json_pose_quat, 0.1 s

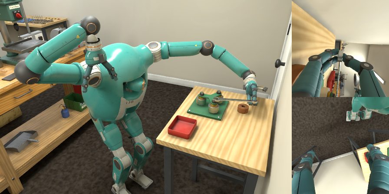R 280 -299 1161, 0 0 -100, 0 100 0, 126, tips 0 -75 146, 12 74 147, -12 74 147. L 694 324 945, 52 -85 -12, 7 -10 99, 0, tips 0 6 142, 12 -10 147, -12 -10 147. Base. Camera 1056 -771 1591, -63 59 -50, 71 71 -5
{"right": {"position": [0.280, -0.299, 1.161], "rotation": [0.001, 0.000, 1.000, 0.001], "gripper": 0.126, "thumb": [0.000, -0.075, 0.146], "index": [0.012, 0.074, 0.147], "middle": [-0.012, 0.074, 0.147]}, "left": {"position": [0.694, 0.324, 0.945], "rotation": [0.639, 0.720, 0.207, 0.176], "gripper": 0.000, "thumb": [0.000, 0.006, 0.142], "index": [0.012, -0.010, 0.147], "middle": [-0.012, -0.010, 0.147]}, "base": [0.000, 0.000, 0.000]}

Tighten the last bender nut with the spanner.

{"left": {"rotation": [0.639, 0.719, 0.210, 0.176], "thumb": [0.000, -0.020, 0.124], "index": [0.012, 0.012, 0.136], "middle": [-0.012, 0.016, 0.134]}}
